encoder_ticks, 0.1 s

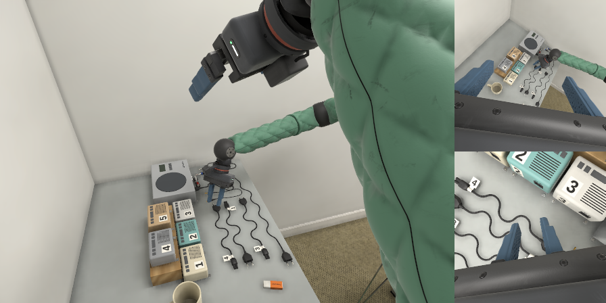R joints 24 51 -36 97 69 -65 -33, 758 -367 107, 24 39 -89, 84 -54 0, 32. L joints 69 31 -35 117 -100 86 19, 722 27 724, 36 -69 -63, -84 -54 12, 110. Torso joints 890. Camera 757 390 840, -6 -83 -55, -100 8 -1
2322,2632,1639,3157,2834,1303,1673,32,2835,2401,1645,3377,911,3024,2260,110,890

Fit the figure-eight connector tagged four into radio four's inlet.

2334,2615,1615,3169,2852,1282,1597,32,2835,2401,1645,3377,911,3023,2260,110,890
